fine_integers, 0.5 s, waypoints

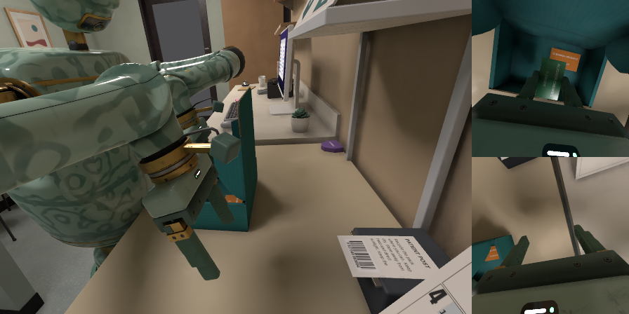R 417 -284 121, 34 -2 -94, -7 -100 0, 90. L 349 -20 101, 34 0 -94, -6 -100 -2, 44. Base. Camera 491 -526 364, -14 90 -42, 99 11 -9
41681,-28350,12133,30839,-1036,5395,9032,34901,-1963,10085,-30865,931,-5434,4372,0,0,0

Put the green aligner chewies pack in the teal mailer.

41668,-28367,12150,30852,-1029,5413,9032,34706,-6315,9918,-31024,1323,-5252,3404,23,-4,-1
